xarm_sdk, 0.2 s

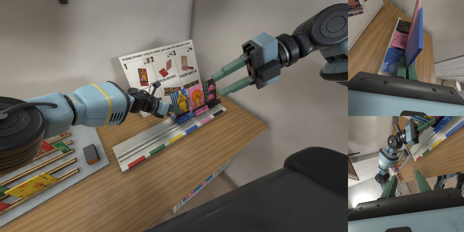R 420 -241 315, 22 81 -55, -12 -54 -83, 48. L 577 -193 88, -1 -84 -54, -88 -25 40, 3. Base. Camera 191 -27 505, 64 -23 -73, -34 -94 0
right.set_servo_cartesian([419.5, -240.8, 315.2, -123.4, -1.4, -14.4])
right.set_gripper_position(372)
left.set_servo_cartesian([577.1, -192.7, 88.3, 143.4, -47.9, -45.5])
left.set_gripper_position(25)
base.move(0.0, 0.0, 0.0)

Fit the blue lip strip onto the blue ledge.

right.set_servo_cartesian([419.5, -240.6, 315.4, -123.3, -1.4, -14.4])
left.set_servo_cartesian([576.3, -192.9, 83.1, 143.4, -48.0, -45.4])
left.set_gripper_position(2)
base.move(-0.1, 0.1, 0.0)
